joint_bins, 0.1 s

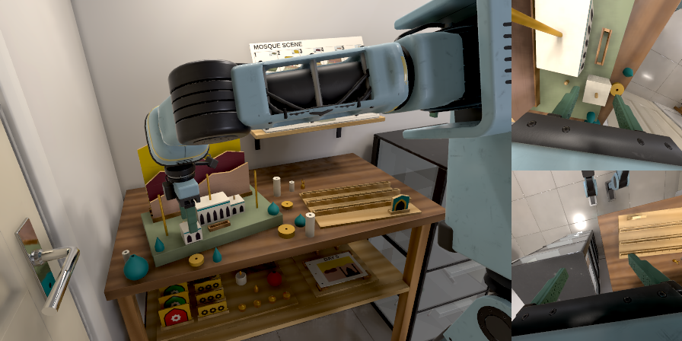R joints 100 38 -82 125 -86 97 -93, 341 -132 279, 0 0 -100, 0 100 0, 110. L joints 83 86 -97 82 -88 65 -84, 340 632 90, 0 0 -100, -98 -18 0, 62. Torso joints 505. Base. Camera -337 633 513, 88 -23 -41, -28 -96 -5

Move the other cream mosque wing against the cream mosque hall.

128 128 128 128 128 128 128 255 126 127 127 126 129 126 127 143 128 128 128 128
